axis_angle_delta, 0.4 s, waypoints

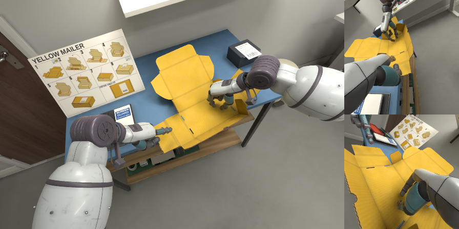R 747 -64 802, 0 1 -100, 76 65 0, 4, tips 22 41 151, 24 77 153, 9 54 84. L 654 290 843, -5 15 -99, -41 90 15, 0, tips 37 -102 108, 29 -173 125, 8 -54 93. Base. Camera 377 206 1426, 55 -8 -83, -33 -94 -12

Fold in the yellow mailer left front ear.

right position: -0.4 -0.3 -1.9; rotation: -0.79 0.58 0.22 1.2; gripper: 0.8; thumb: 0.0 -0.3 0.1; index: 0.0 0.1 0.1; middle: 0.0 0.0 0.0
left position: -3.7 0.0 -1.0; rotation: -0.44 -0.01 0.90 2.8; thumb: 0.0 0.0 0.0; index: 0.0 0.0 0.0; middle: 0.0 0.0 0.0
base: 0.0 0.0 0.0
